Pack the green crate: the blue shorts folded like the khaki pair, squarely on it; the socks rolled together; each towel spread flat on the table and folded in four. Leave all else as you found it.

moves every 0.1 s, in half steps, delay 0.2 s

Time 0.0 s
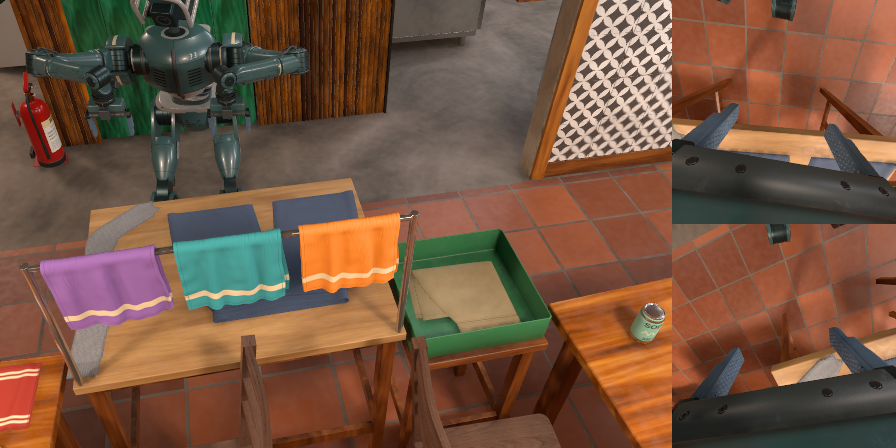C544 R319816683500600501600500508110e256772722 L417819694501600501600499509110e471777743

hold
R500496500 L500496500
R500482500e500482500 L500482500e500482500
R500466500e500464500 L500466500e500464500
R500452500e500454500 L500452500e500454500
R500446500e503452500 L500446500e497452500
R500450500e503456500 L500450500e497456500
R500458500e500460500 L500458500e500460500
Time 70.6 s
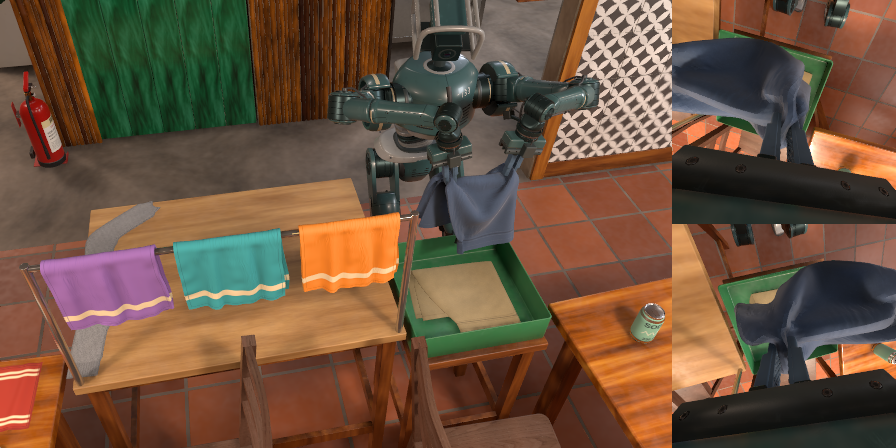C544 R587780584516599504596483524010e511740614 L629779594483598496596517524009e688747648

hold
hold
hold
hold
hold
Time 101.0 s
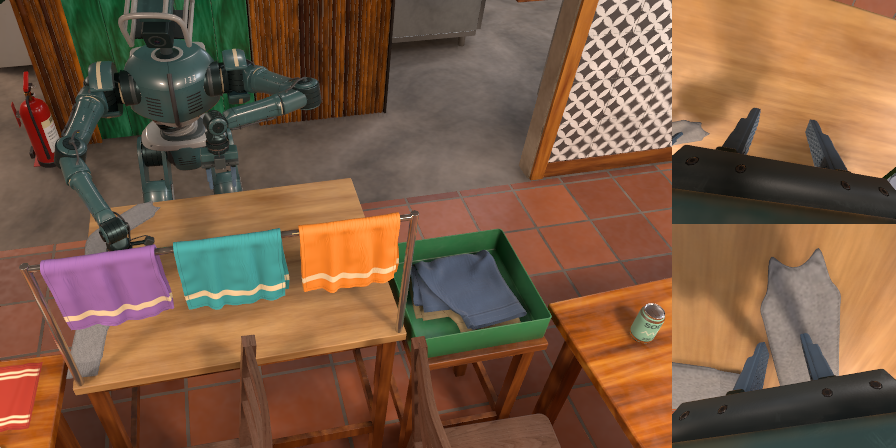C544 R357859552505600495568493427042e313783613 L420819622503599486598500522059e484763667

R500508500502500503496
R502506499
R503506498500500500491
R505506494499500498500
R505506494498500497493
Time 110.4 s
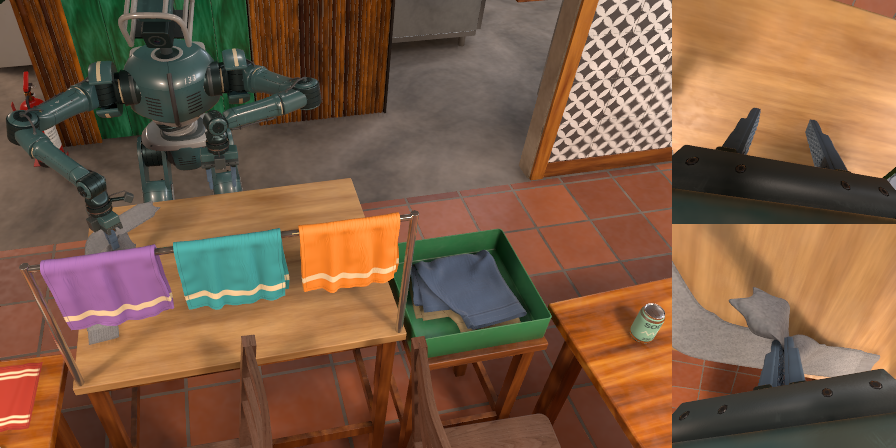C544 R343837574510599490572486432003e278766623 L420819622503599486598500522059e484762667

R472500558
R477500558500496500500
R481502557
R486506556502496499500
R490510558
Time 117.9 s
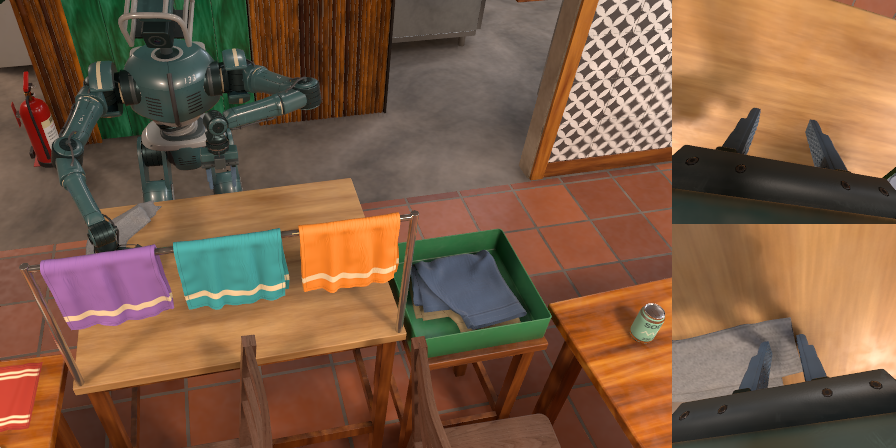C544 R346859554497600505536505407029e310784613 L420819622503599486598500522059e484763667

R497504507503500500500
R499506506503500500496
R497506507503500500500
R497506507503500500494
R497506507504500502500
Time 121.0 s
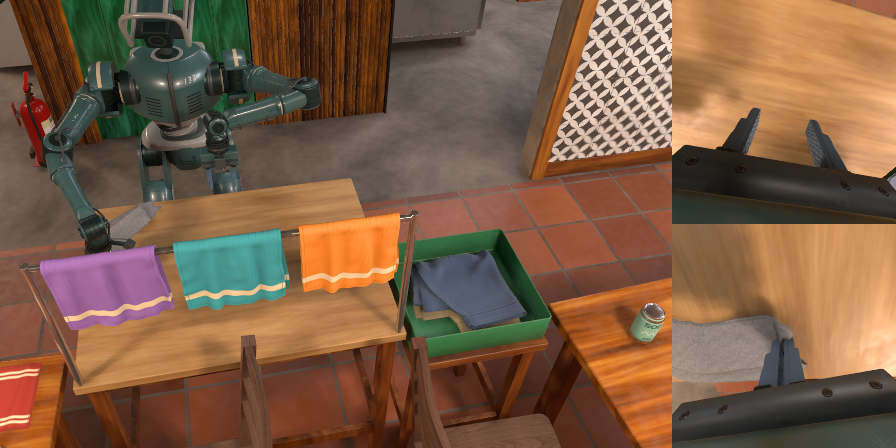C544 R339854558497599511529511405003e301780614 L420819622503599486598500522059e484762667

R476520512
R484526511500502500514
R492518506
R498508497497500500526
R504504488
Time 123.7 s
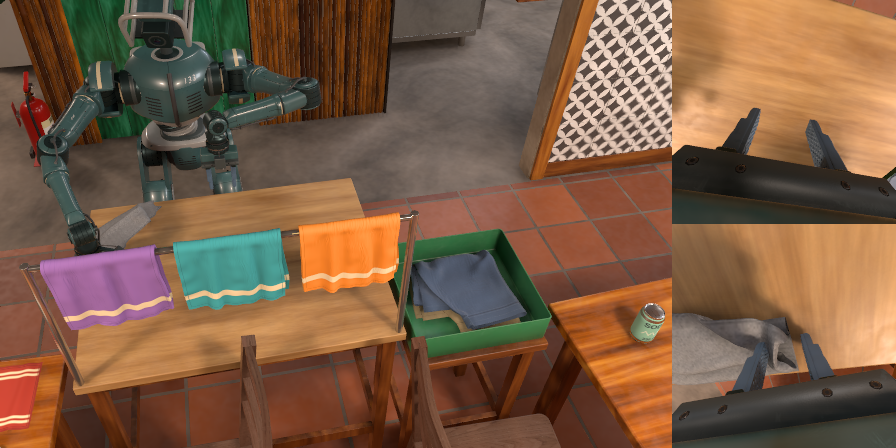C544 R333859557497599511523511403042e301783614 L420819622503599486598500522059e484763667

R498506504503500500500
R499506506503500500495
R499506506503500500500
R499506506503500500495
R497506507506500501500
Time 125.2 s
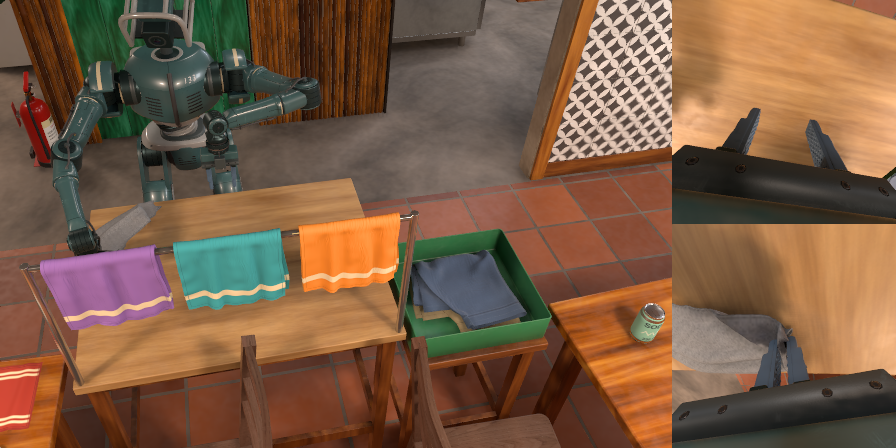C544 R332859560494596526523527406008e309786614 L420819622503599486598500522059e484762667

hold
R500506503
hold
R500506503500500500490
hold
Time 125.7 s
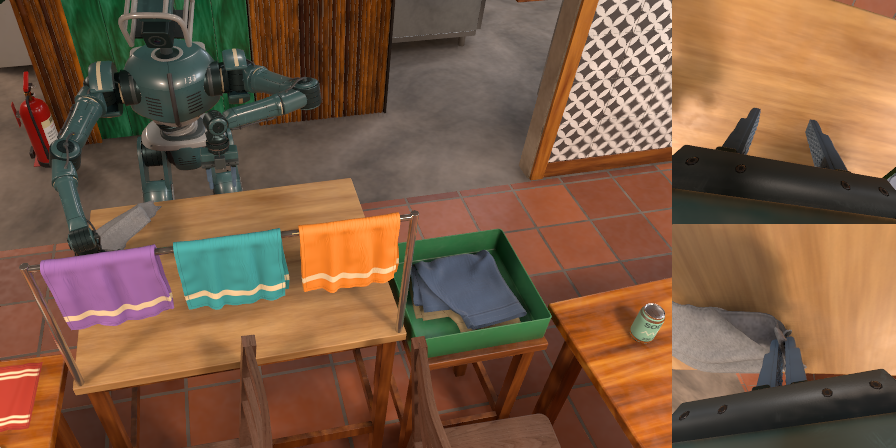C544 R332858561493596526523527406006e308786614 L420819622503599486598500522059e484763667

hold
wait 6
R498504501 L502500499502494503500
R498502501 L504498499505486507500
R501496502 L507498500505476511500
R501492502499500498500 L507496500506470513500
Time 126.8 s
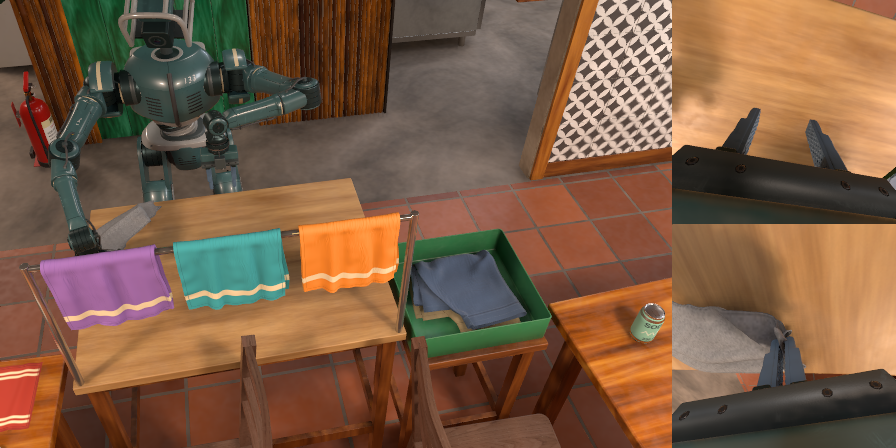C544 R331858561493596525523526406005e307786614 L420819622502599487597501525059e484763667

R500488503496500498500 L509496499508466514500
R500484503 L509498499508466514500
R502482503497500500500 L507498500508466514500
R502484503497500500500 L507498500508468514500
R502484503 L509496499508468514500
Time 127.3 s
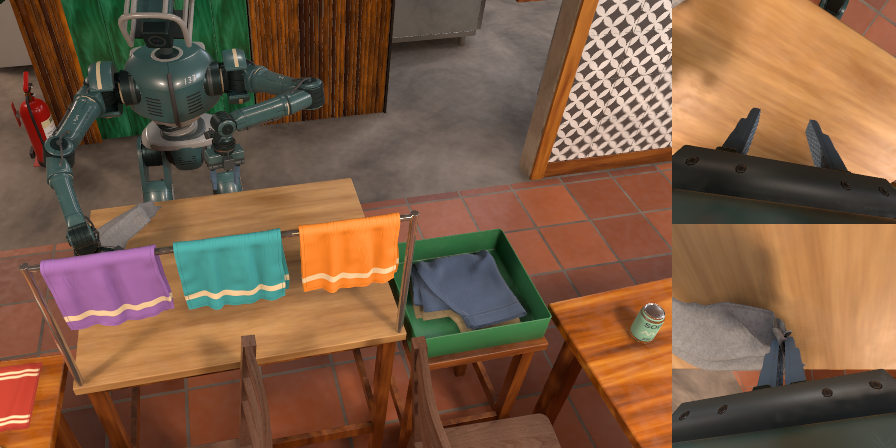C544 R332856561494597524523524406005e303783614 L422818622493599492586510551059e487765671

R502482503497500500500 L509496499508466514500
R502480503 L507496500508466514500
R501480504497500500500 L506498498508466514500
R501480504 L506498498509468516500e514502520
R503478505496502498500 L506498498509468516500
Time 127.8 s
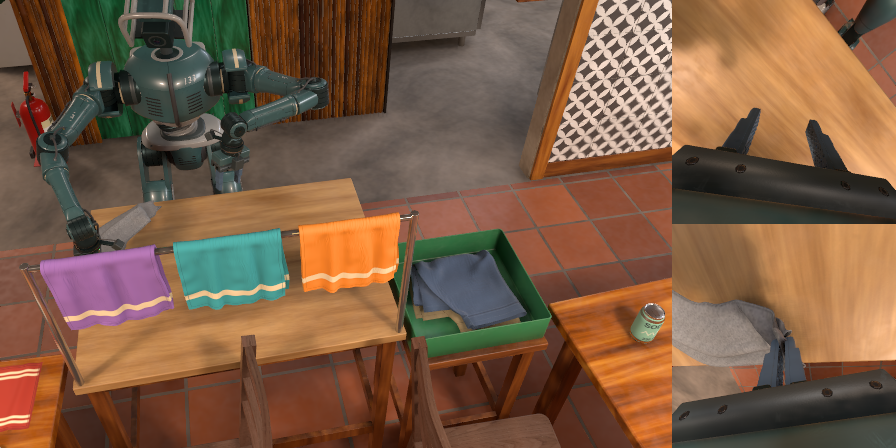C544 R332851562495598521523522405005e299779615 L424817622482598495565516574059e491767675

R503478505 L506498498508466514500
R503478505497500500500 L506500498508466514500
R503478505499500498500 L504498499508468514500
R503478505498500497500 L503498498509468513500
R503476505498500497500 L503498498511468512500
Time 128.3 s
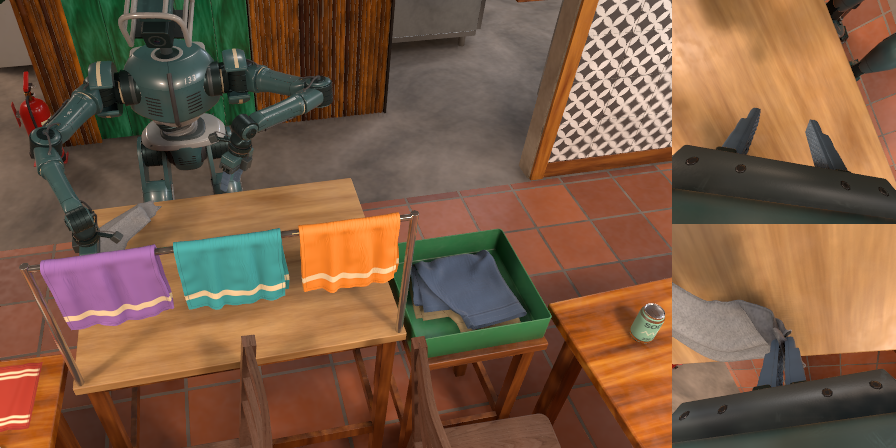C544 R333845564496598519523519405005e295776615 L426817622470595494537517591059e494769680

R505474507496500498500 L504500499515468511500
R507472510495500496500 L504500499515468511500
R507472510497502495500 L504500499515468511500
R507472510497502495500 L504500499515468511500
R510470510497500495500 L504500499518470512500
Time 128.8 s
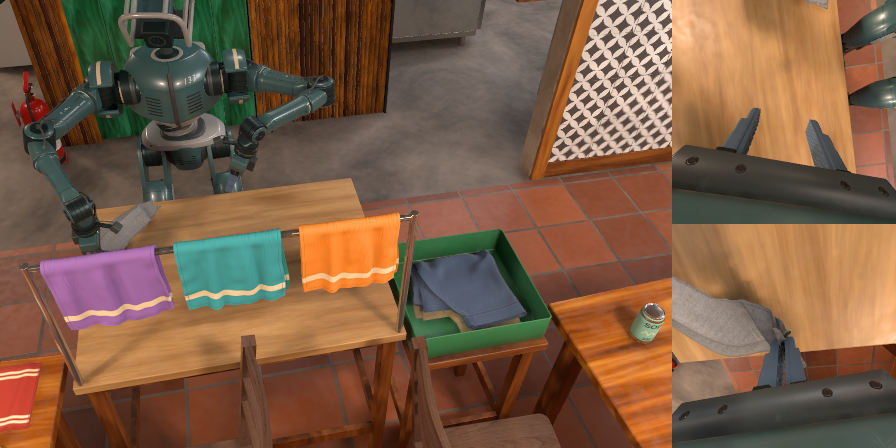C544 R334839565499599515523515404005e290772617 L427817621461592495507509599059e495770682

R510466510497500495500 L504500499518470512500
R511466512497500495500 L504500499517468510500
R512468514497500495500 L503500498515468511500e504498509
R512466514497502495500 L503500498515470511500
R514464512497502495500 L503500498515470511500
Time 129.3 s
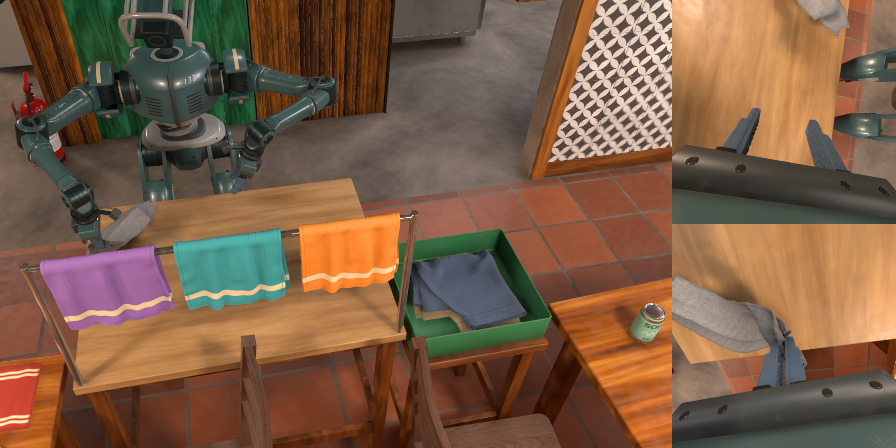C544 R336830568503599512523511403005e286768619 L428817621454588496479493597059e497771685

R514464512497500495500 L504502499517468510500
R513462515497500495500 L504500499517468510500
R514464517 L503500498515468511500
R515462514497502495500 L500500497515468511500
R515464514497502495500 L503500498517470510500
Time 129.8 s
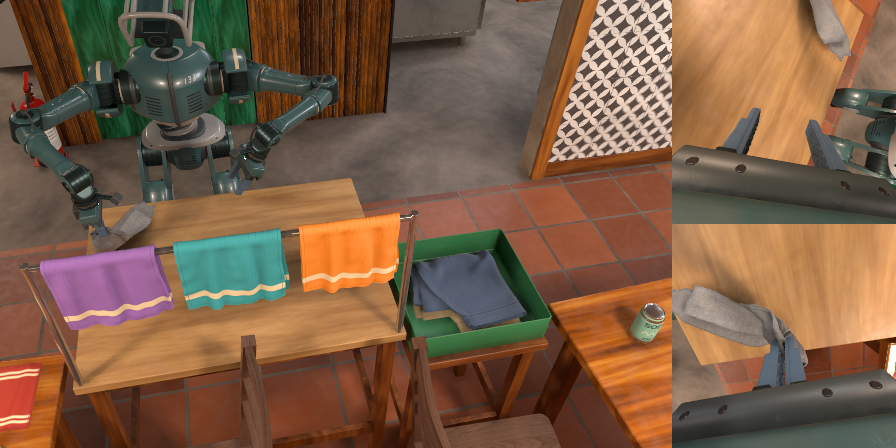C544 R340821572507599509522507403005e283764621 L428817621446584494454476586059e498772688

R513462515497500495500 L500500497518470512500
R515462514497500495500 L500500497516468513500
R515462514497500495500 L502502496515468511500
R515462514497502495500e497480507 L503500498517470510500
R515464514497500495500e497480507 L500500497518472512500e501496509
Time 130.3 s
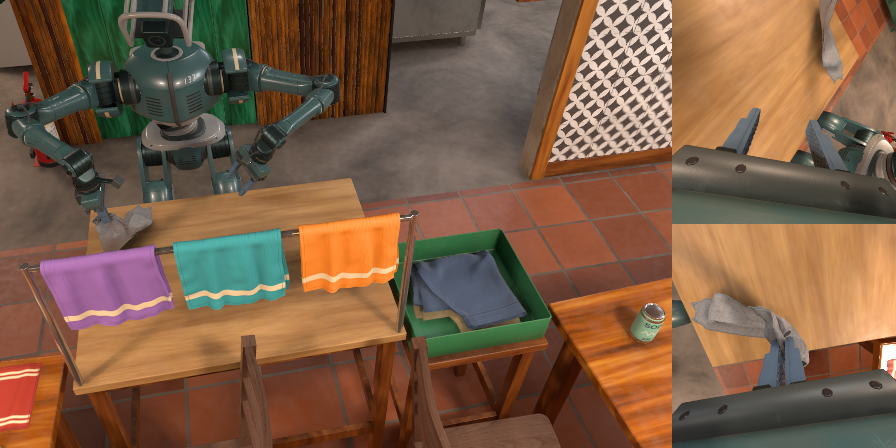C544 R344811576511599506522503402005e281761622 L429817620440579490436459565059e499773691

R514466512498500497500e497484507 L499500498520474511500
R509478509 L499500498512484506500
L500500500504494502500
hold
R500502500499500498500
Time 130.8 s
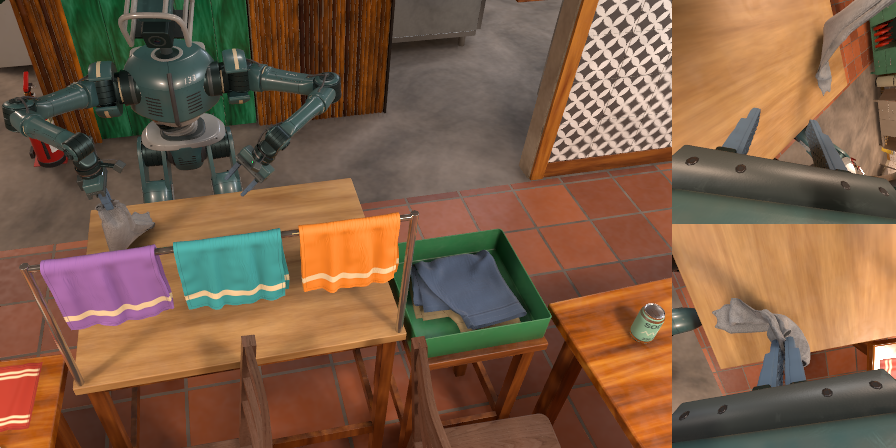C544 R346803579514599504522501402005e281757624 L429817620436576487428446544059e500773692

L500500500
R500500500
hold
hold
R506482508499500498500 L500502500511490505500
R513464515499500496500 L500502497521480510500
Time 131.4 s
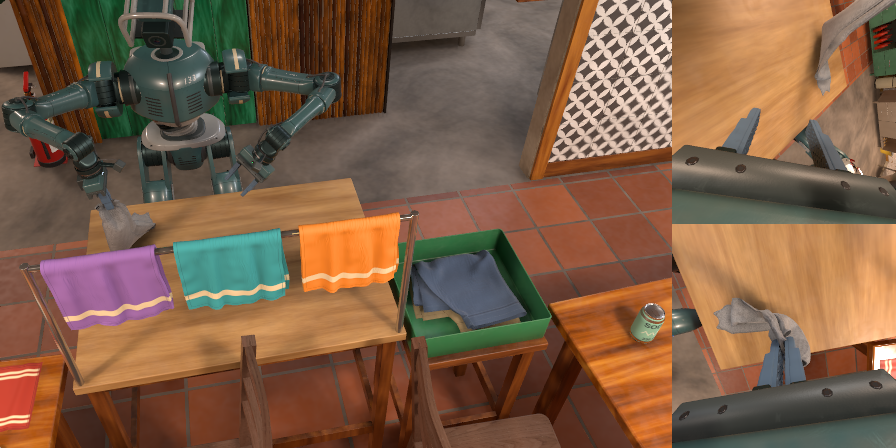C544 R347804579515599504522501402005e280758624 L429817620436576487428447544059e500773693

R518456519499502496500 L500502497526476513500
R520458518501500494500 L500500500526478513500
R520460518501500494500 L500502500526478513500
R519458516501500494500 L499502498525476512500
R520458518501500494500 L499502498525476512500
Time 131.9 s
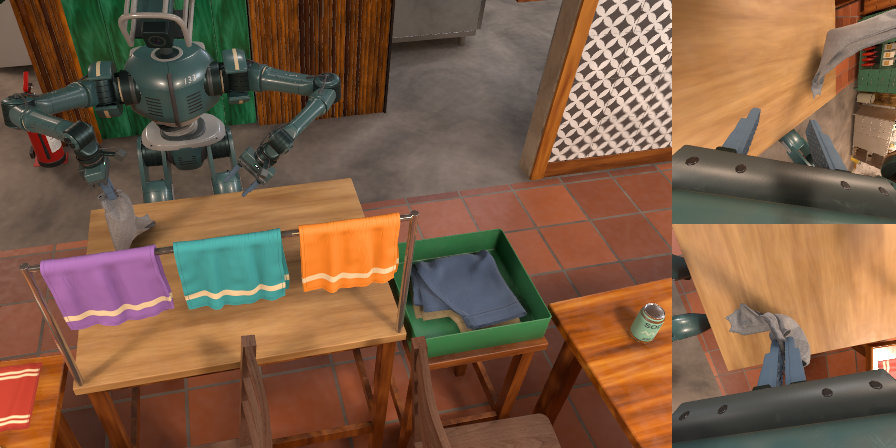C544 R350795583518598504521500402005e281754625 L429817619431571490428433521059e500774692

R520460518501500494500 L499500498525476512500
R520460518501500494500 L499502498526476513500
R520458518501500494500 L500502497526476513500
R520458518501500494500e511478505 L500502497526476513500
R520458518501500494500 L499500498525478512500
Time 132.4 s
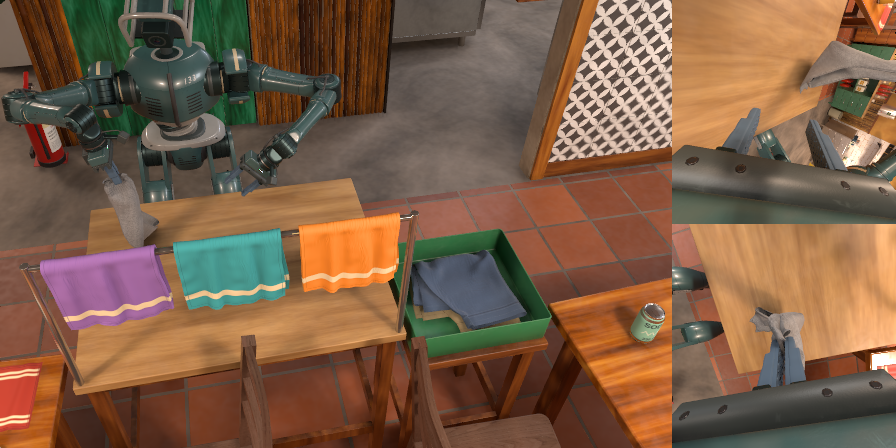C544 R355784587523597505521500402005e283750625 L428817619425565490435424489059e500775692

R520460518501500494500 L499500498525478512500
R519460516501500494500 L500500497526476513500
R518462515 L500502497526476513500
R518462515501500494500 L500502497525476512500e501496504
R518462515501500494500 L500502497525476512500
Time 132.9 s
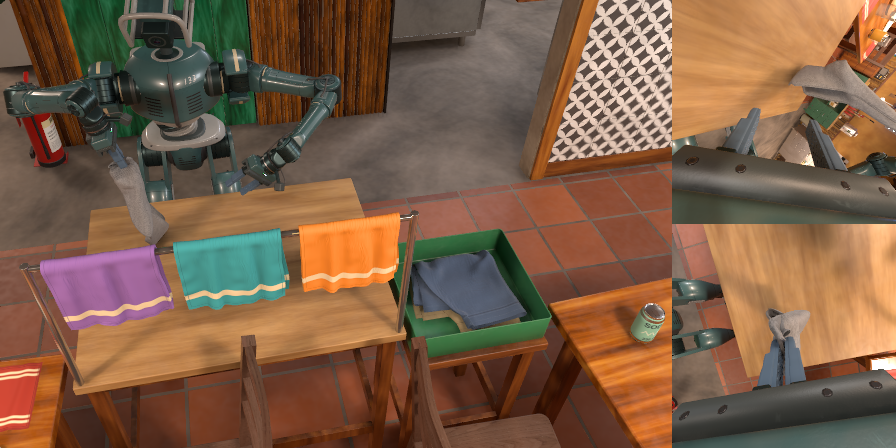C544 R360773592527596506521500402005e286746626 L428817618420559488450424458059e500776694

R516462513501500494500 L499502496525476512500
R516466513501500494500 L499502498526478513500
R515466511501500494500 L500500497526478513500
R514468510501500494500 L500502497525478512500
R514470510 L499502496527478511503
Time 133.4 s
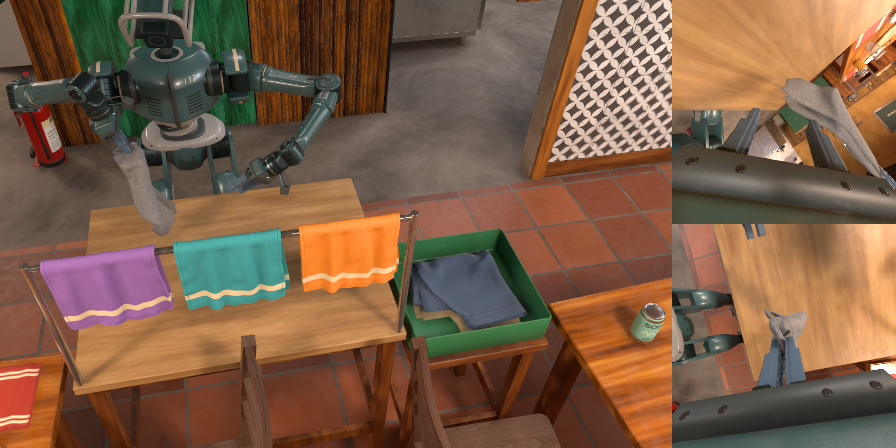C544 R364764596532595507521500402005e288742627 L428818617416553484470432433059e501776695

R513472508501500494500 L498502497530482511500
R510470508 L499500498531484513500
R510470508501500494500 L497502500531484513500
R511472509501500494500 L497502500531484513500
R511474509501500494500 L496502498532486512500
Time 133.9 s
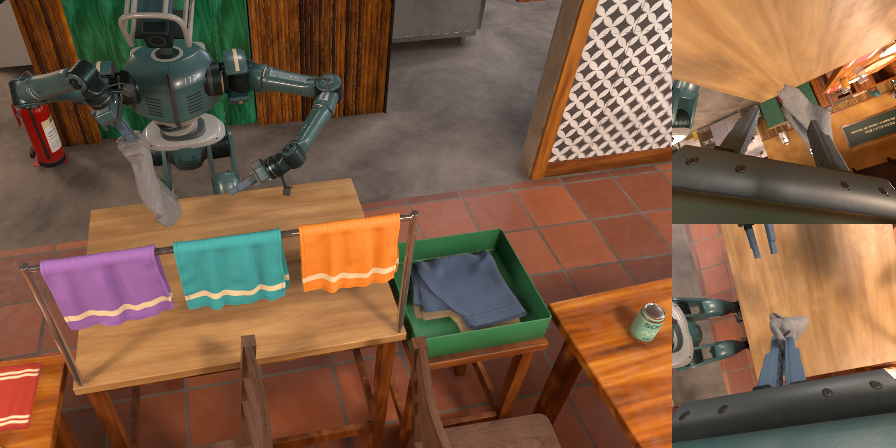C544 R367756598535593508521500402005e291739627 L428818617414548483490450414062e501776695

R510472508499500496500 L495502496532486512500
R511472505499500496500 L495502496531486513503
R509474506501500494500 L495502496531484513500
R509476506501500494500e506488505 L495502496532484512500
R509476506501500494500e507486507 L495500496532484512500
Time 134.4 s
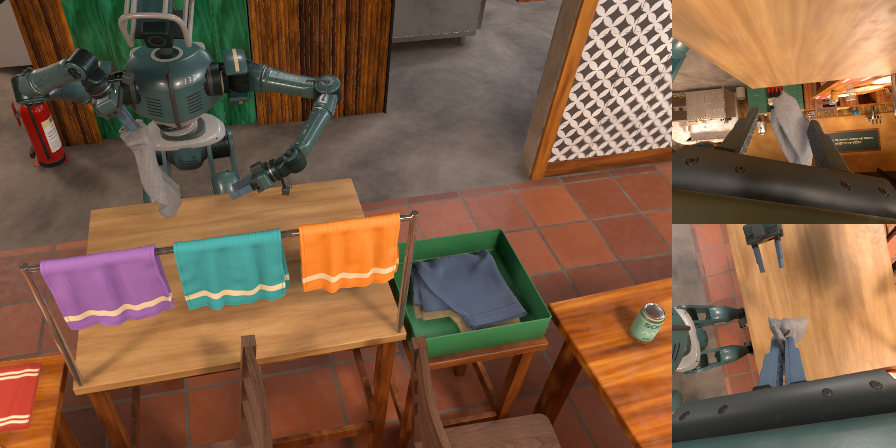C544 R370749600540591509521500402005e293737628 L427819616411543484506477403065e500777693

R509476506e506492505 L495500496530486511500e497492492
R509476506501500494500e509490503 L495502496531486513500
R509476506501500494500 L492502496532486512500
R508476504501500494500 L492502496532484512503
R508478504499500496500 L492500496530484511500
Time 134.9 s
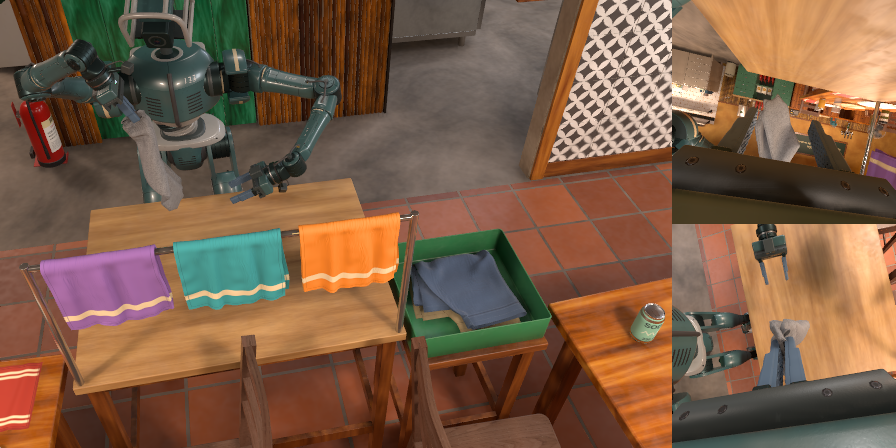C544 R373743601544589510521500402005e295734629 L426819615409537483521507402065e499776691

R507480503501500494500 L492502496531484513500
R507480503501500494500 L492502496532486512500
R507480503 L494502495530486511500
R504484502500500497500 L495500496524488510500
R504490502500500497500 L496500498519490506500
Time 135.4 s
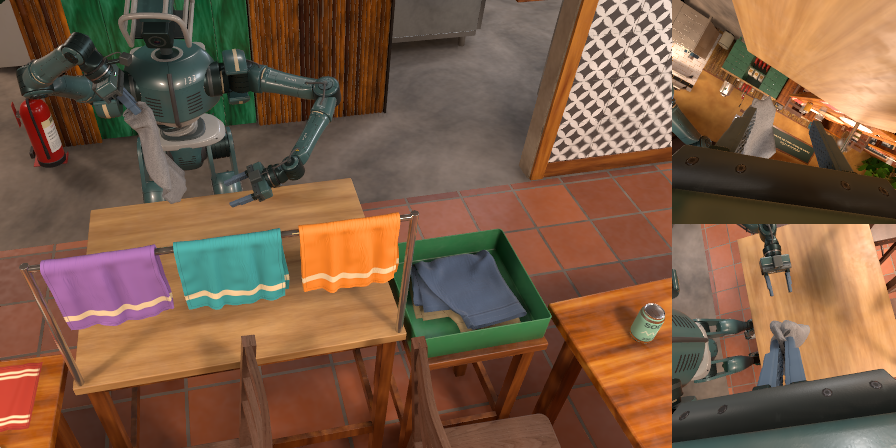C544 R374737602548587511521500402005e298733630 L423819614407533481531537412068e499776690

hold
R500498500 L497500500503498500500
hold
hold
hold
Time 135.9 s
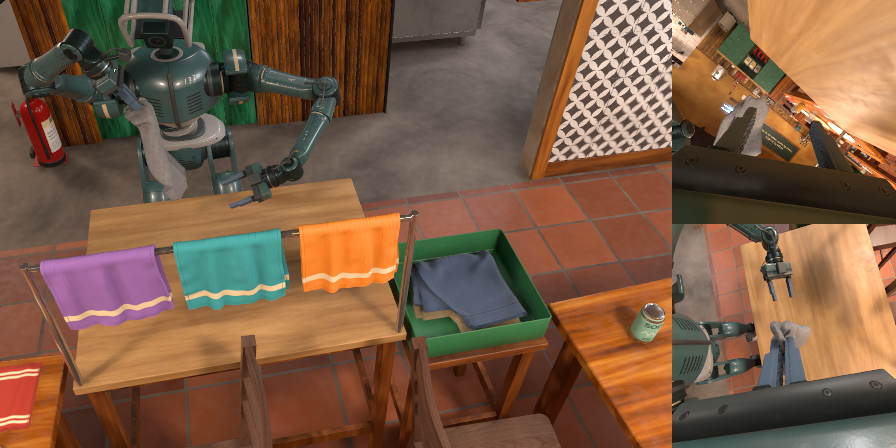C544 R375735603549587511521500402005e298732630 L423819613407531479534547419068e499776690

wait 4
R500500500499504498500 L497496500500500500503
R500500500499508498500 L492494499500500500505
R500500503500514500500 L484488499500502497500
R500500503500518500500 L482486498
R501498504500520500500 L480486499500500497500
R501498504500520500500 L480486499500500497505
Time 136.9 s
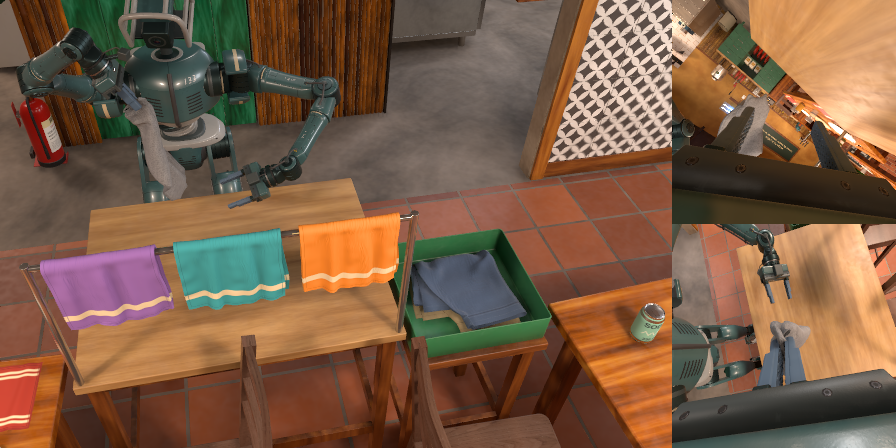C544 R375735603549587507514500401005e296732631 L420818613408532480534547419073e498775689

R501500504500520500500 L480484499500500497500
R500500503500522500500 L480484499500500497500
R500500503500522500500 L480484499502500496500
R500500503500520500500 L480486499501500494504
R500500503499520498500 L480484499
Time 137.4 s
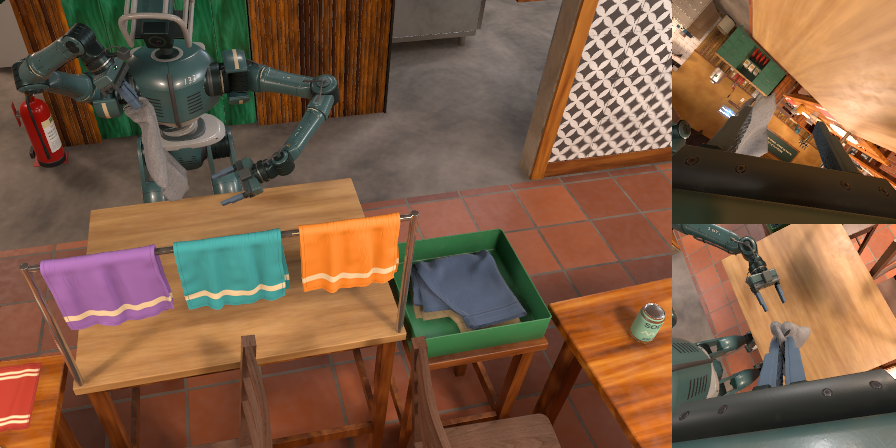C544 R375735604550587498495500400005e293730633 L415814613408535480535547419078e498772687

R500500503499520498500 L482484498500500497500
R501500504500520500500 L482484498500500497500
R501498504500520500500 L480486499500500497504
R500498503500520500500 L479486498500500497500
R500500503500522500500 L479484498500500497503
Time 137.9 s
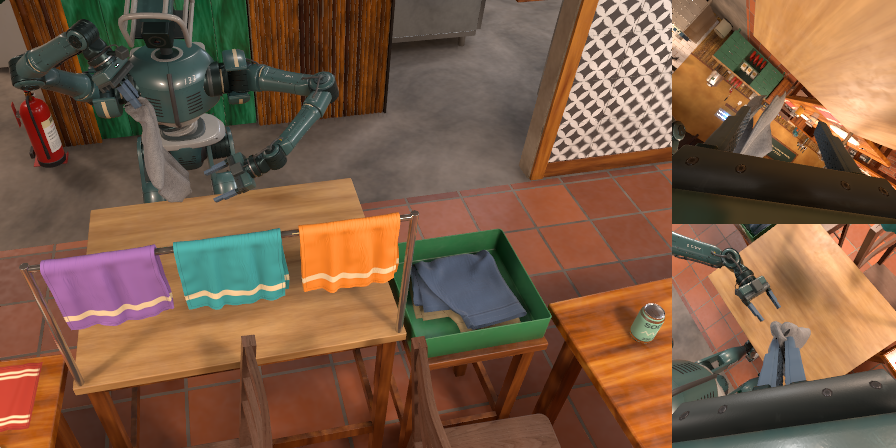C544 R375735605549587489478500403005e290729636 L410810612410538480537546419086e496768685

R500500503500522500500 L480484499500500497500
R498500504500520500500e493486515 L480486499500500497500
R498500504500516500500 L484488499500500497500
R500500503500512500500 L489490498500500497500
R500500500
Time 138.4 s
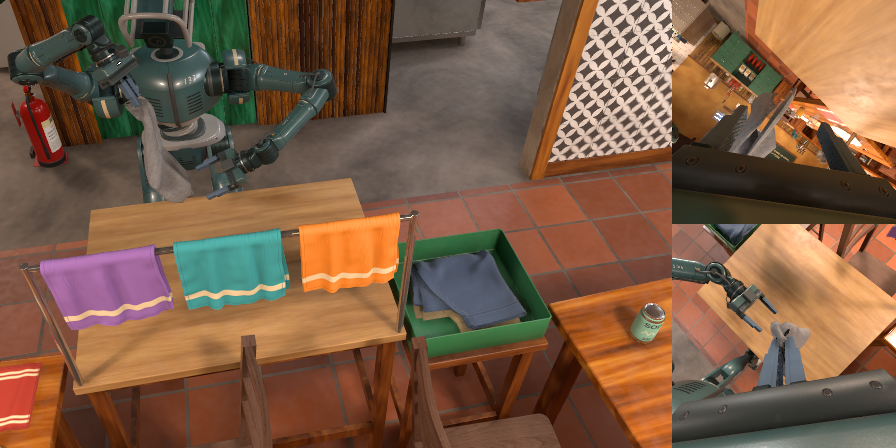C544 R375735606546587480460500408005e289726639 L405806612411541481538546420089e494764682

hold
hold
L500500500
hold
hold
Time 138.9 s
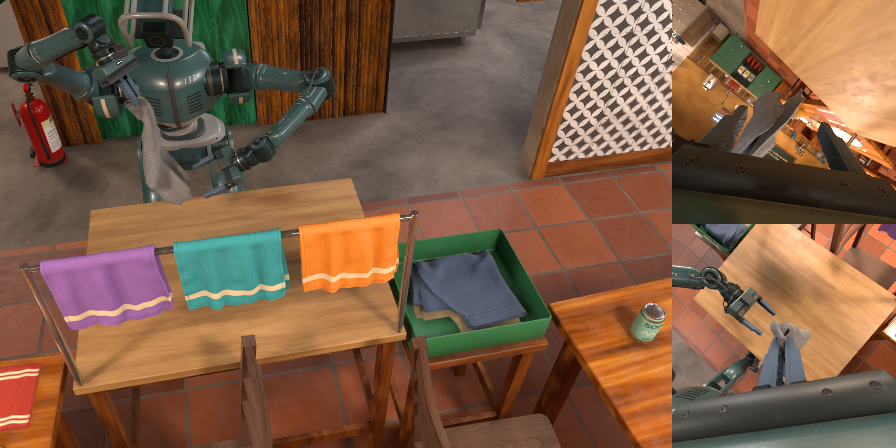C544 R375735606545587478457500410005e289726639 L404805612411542481539545420089e494763682

hold
hold
hold
hold
hold
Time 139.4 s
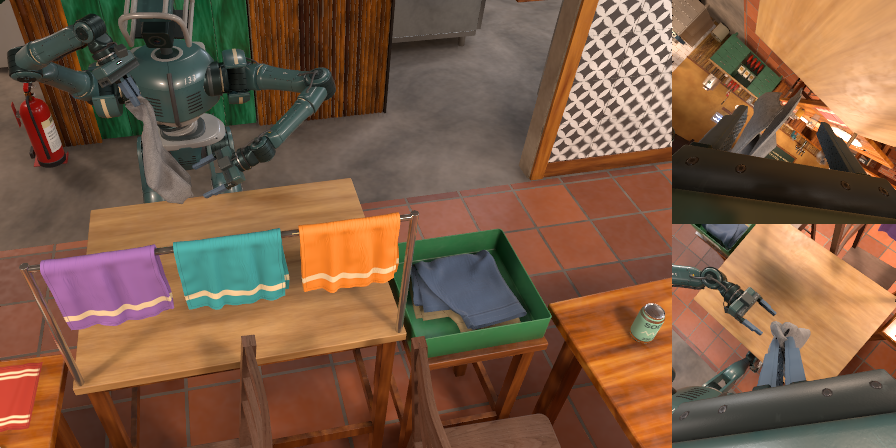C544 R375735606545587479457500410005e289726639 L404805612411542481539545420089e494763682

hold
hold
hold
hold
hold
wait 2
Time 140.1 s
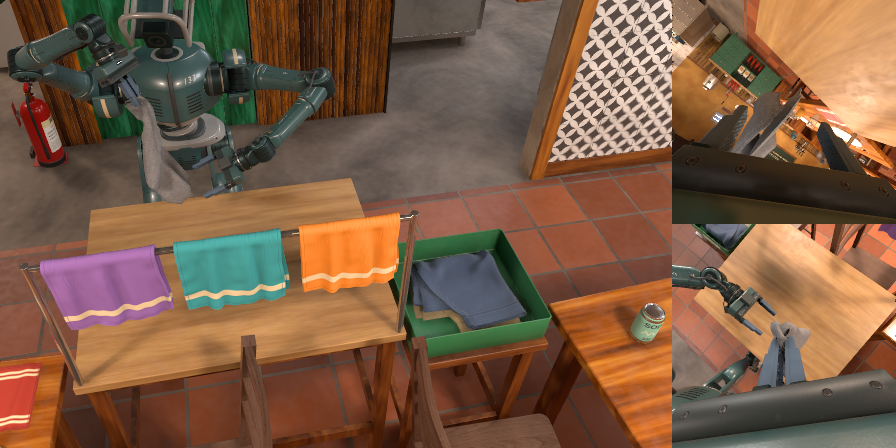C544 R375735606545587479457500410005e289726639 L404805612411542481539545420089e494763682

L490498500
L480496499500500500497
L468496500
L462498497500500500497
L458498495
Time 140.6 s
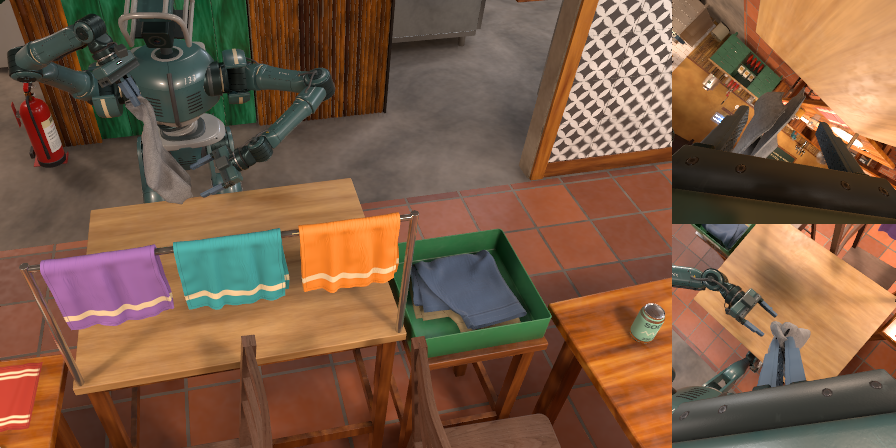C544 R375735606545587479457500410005e289726639 L400805612411542481539545420086e493763680

L458500495500500500497
L459504494
L461510493500500500497
L463516492
L464520494
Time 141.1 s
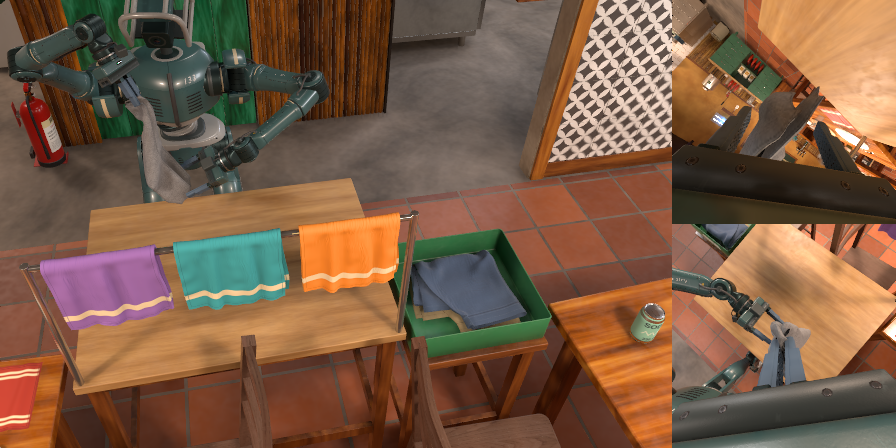C544 R375735606545587478457500410005e289726639 L390806610411542481539545420077e488761672

L471520493
L478516496
L489508498
hold
hold
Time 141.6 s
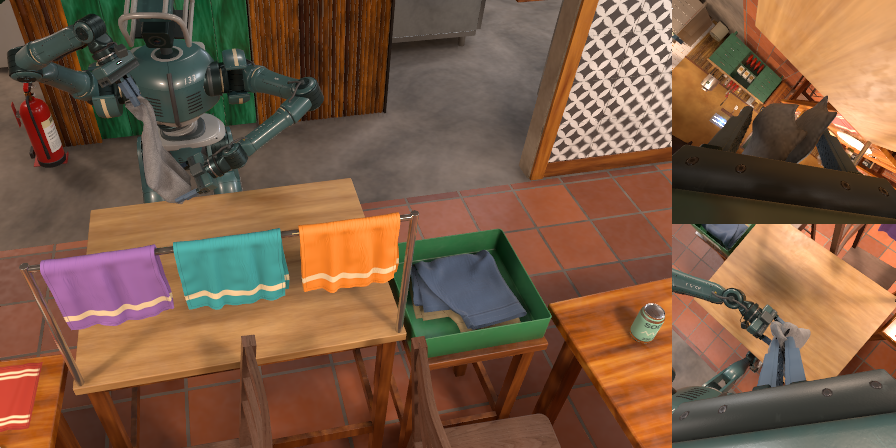C544 R375735606545587479457500410005e289726639 L383810608411542481539545420077e484763667

L502500499500500500485
hold
hold
hold
L500500500500500500486
hold
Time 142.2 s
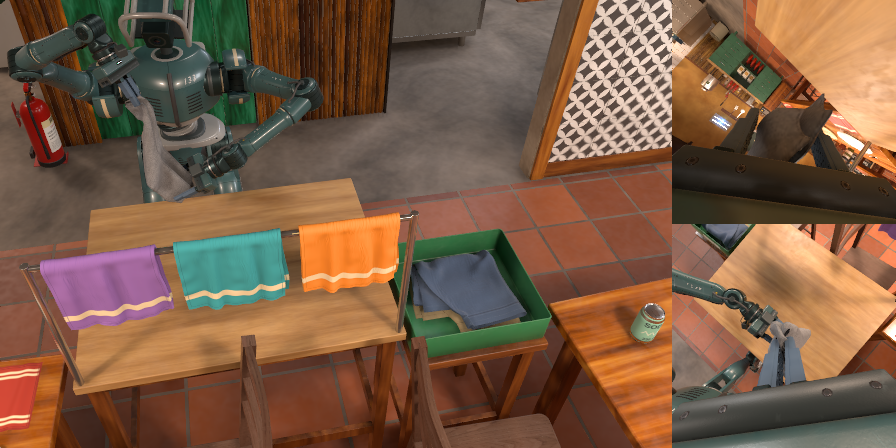C544 R375735606545587479457500410005e289726639 L383810608411542481539545420062e484763667

hold
hold
L500500500500500500486
hold
hold
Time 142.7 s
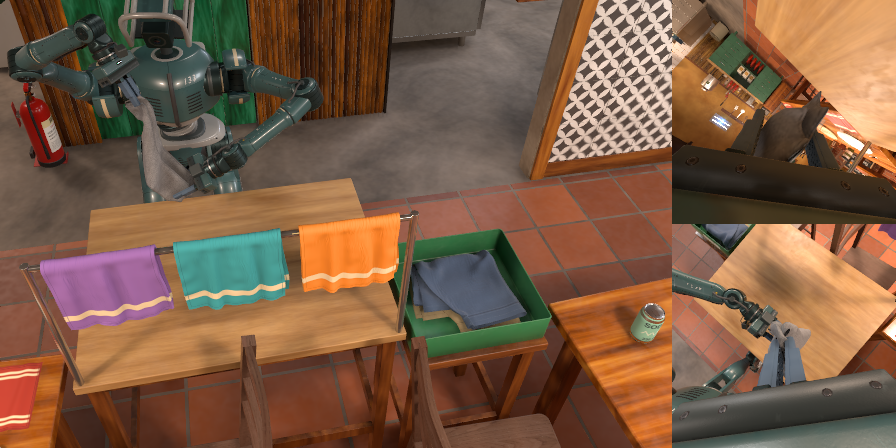C544 R375735606545587479457500410005e289726639 L383810608411542481539545420044e484763667

hold
L500500500500500500486
hold
hold
hold
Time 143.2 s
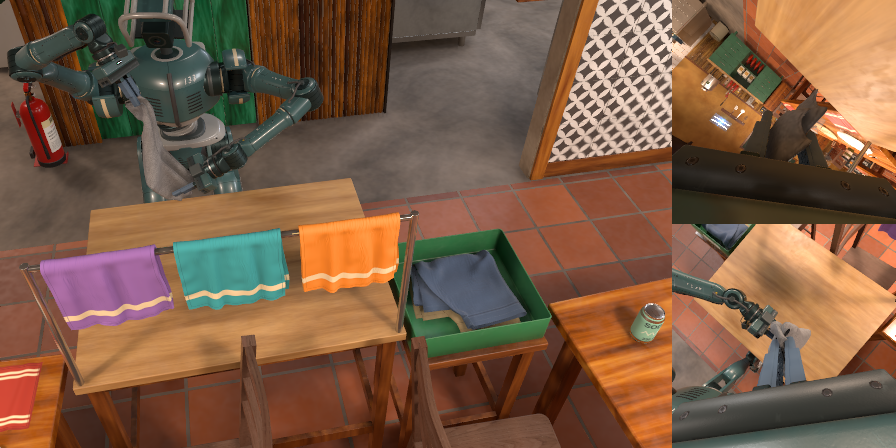C544 R375735606545587479457500410005e289726639 L383810608411542481539545420021e484763667

L500500500500500500489
hold
hold
hold
hold
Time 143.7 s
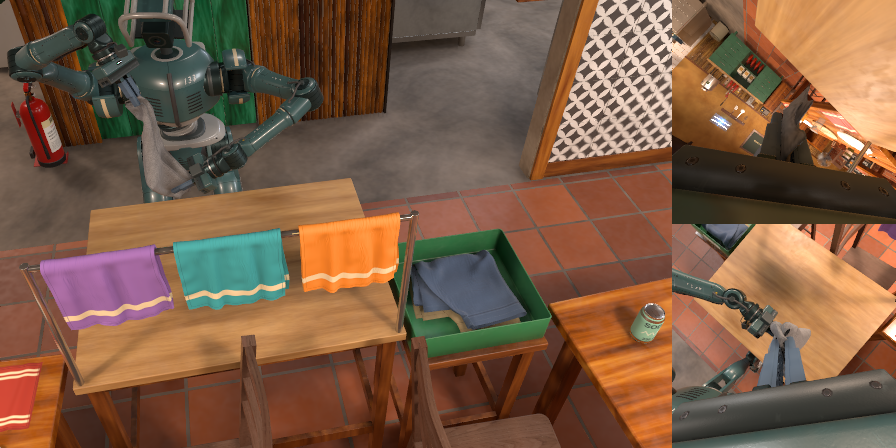C544 R375735606545587479457500410005e289726639 L383810608411542481539545420008e484763667

hold
hold
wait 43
L500500500500500500495
hold
hold
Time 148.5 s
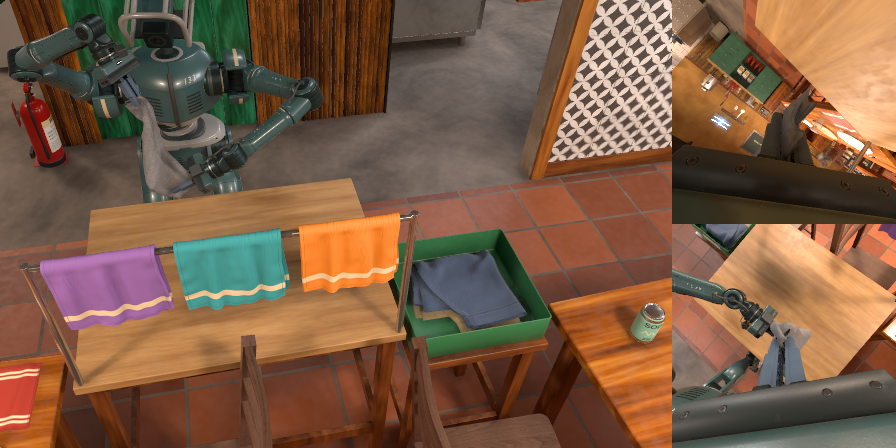C544 R375735606545587479457500410005e289726639 L383810608411542481539545420006e484763667

hold
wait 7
R503500498499500498500 L500500500493502500500
R507500495500498497500 L500498500484506499500
R510500493500494497500 L500496500474508498500
R510500490499492498500 L500494500468512500500
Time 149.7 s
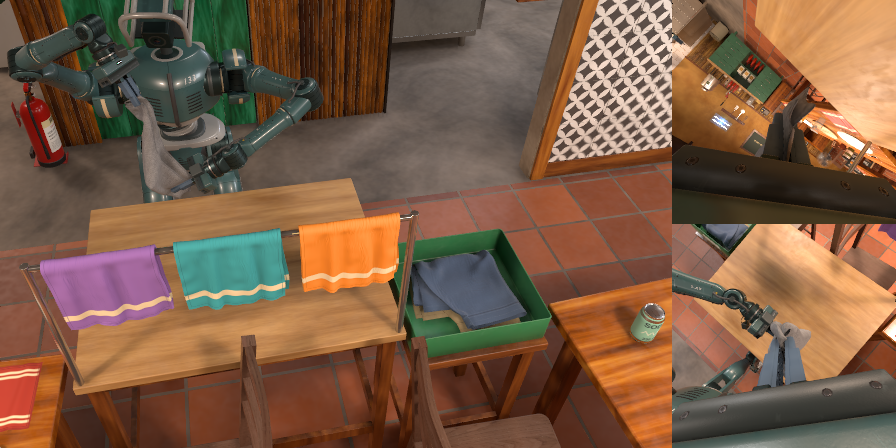C544 R375735605546586478457500410005e289726639 L383810608411542480538543418004e485764667

R512502489499492498500 L500494500466514500500
R512502489498492497500 L500496500466514500500
R512502489498492497500 L500496500466512500500
R511502488498492497500 L500496500466512500500
R511502488499492498500 L500494500466512500500
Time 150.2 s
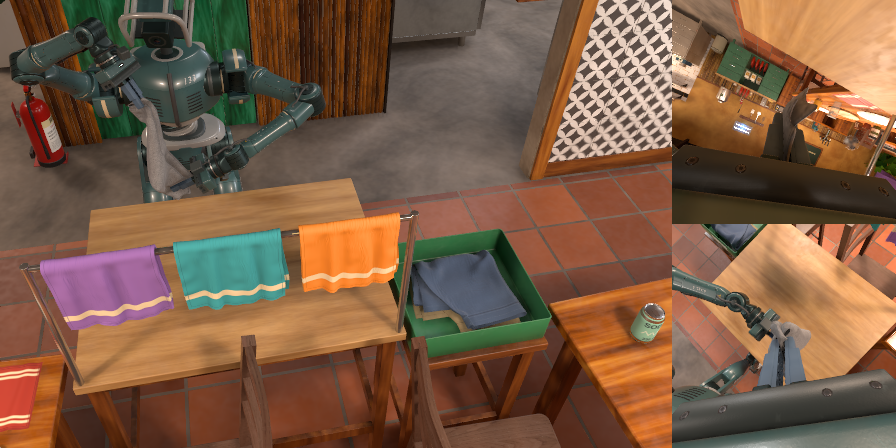C544 R378735603549585481464500407005e291727636 L383809608409536479529517406004e487771669

R511502488499492498500 L500494500464512498500
R511502488500492497500 L500494500464514498500
R508502487499492496500 L498494501466514500500
R507502485498492497500 L500496500466512500500
R507504485499492498500 L500496500464508501500
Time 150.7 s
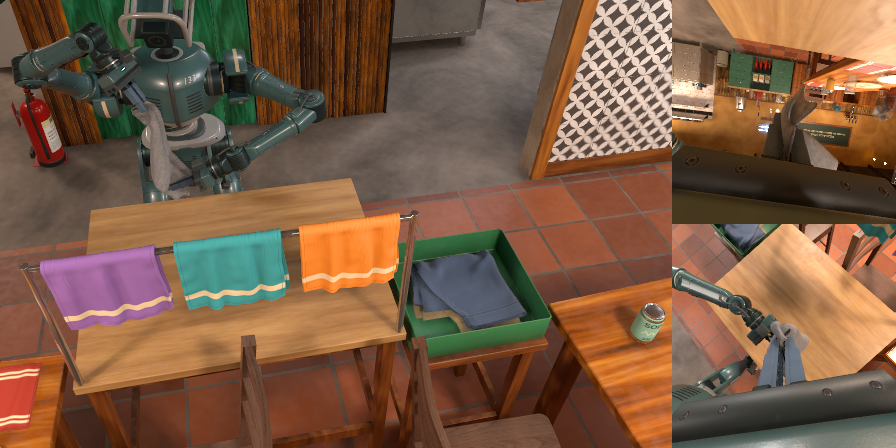C544 R381736600552584485471501404005e293729634 L383807608407531479517486403004e488778670

R507506485499492498500 L502494499463508499500
R509508484500492497500 L502494499464508498500
R506508484499492496500 L499494498464508498500
R506508484498492497500 L498496501463508499500
R506508484498492497500 L500496500463508499500
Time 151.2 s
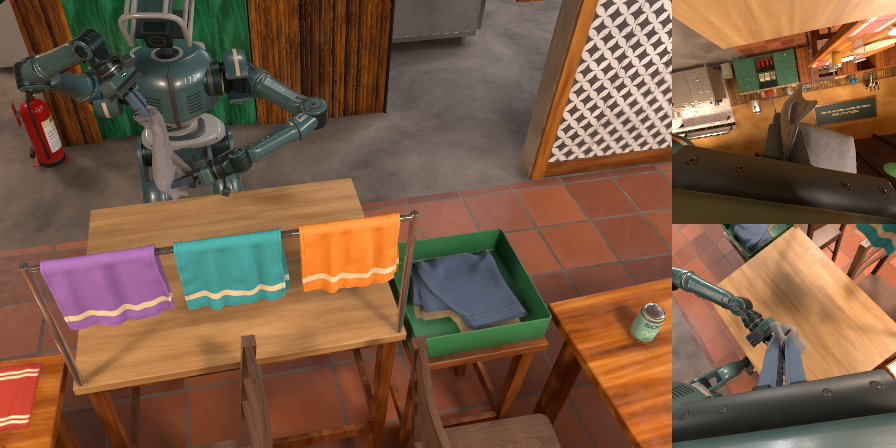C544 R383737596555582488478501402005e295731631 L383806608406525478509455411004e489785672

R509510484499490498500 L500494500466508500500
R507510483500490497500 L500494500466508500500
R506510484500492497500 L498494501463508499500
R506510484500492497500 L500494500463508499500
R507510483499492498500 L500494500464506498500
